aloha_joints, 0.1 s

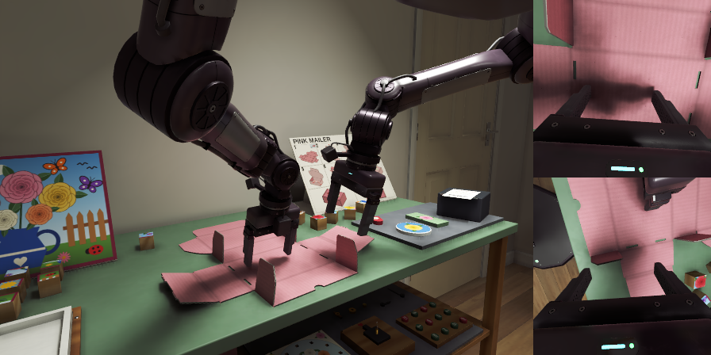R joints 36 47 -71 104 -55 -41 35, 406 -141 107, 21 12 -97, 98 -6 21, 100. L joints 31 10 -61 63 -36 -57 92, 493 12 27, 26 0 -97, 3 -100 0, 96. Torso joints 916. Base. Camera -93 346 323, 85 -49 -17, -50 -86 -3
[0.533, 0.175, -1.057, 1.105, -0.623, -1.003, 1.609, 0.87, 0.620, 0.816, -1.232, 1.810, -0.959, -0.722, 0.616, 0.91, 0.916, 0.000, 0.000, 0.000]

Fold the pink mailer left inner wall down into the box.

[0.535, 0.169, -1.078, 1.073, -0.590, -0.976, 1.593, 0.87, 0.622, 0.773, -1.274, 1.755, -0.921, -0.730, 0.512, 0.91, 0.916, 0.000, 0.000, 0.000]
